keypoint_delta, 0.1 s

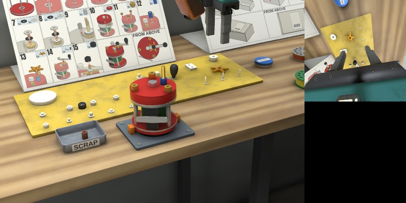R 148 398 1138, 0 100 -1, 40 0 -92, 60. Base. Camera 515, -1 45 89, 100 3 0

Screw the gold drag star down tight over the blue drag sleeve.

R512560522501500502501501502 B500500500
